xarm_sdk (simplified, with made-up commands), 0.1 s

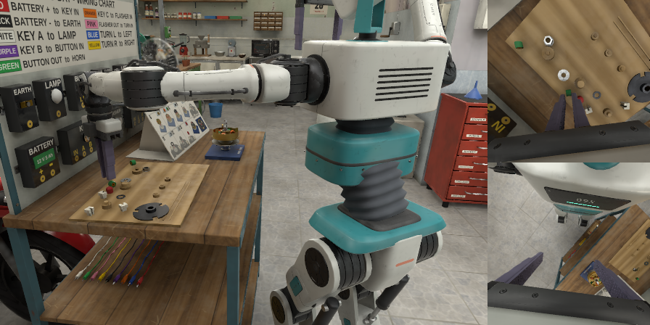R 305 -22 1222, 0 0 -100, 0 100 0, 128. L 364 630 870, 0 0 -100, -90 -43 0, 16. Base. Camera -633 664 1264, 85 -40 -36, -42 -91 1
right.set_servo_cartesian([304.7, -21.5, 1222.1, 179.8, 0.1, 180.0])
right.set_gripper_position(850)
left.set_servo_cartesian([364.3, 629.6, 870.4, 179.8, -0.1, -64.3])
left.set_gripper_position(106)
base.move(0.0, 0.0, 0.0)

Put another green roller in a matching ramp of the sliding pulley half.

right.set_servo_cartesian([304.6, -21.5, 1222.0, 179.9, 0.0, 180.0])
left.set_servo_cartesian([364.3, 629.5, 870.7, 180.1, 0.0, -64.2])
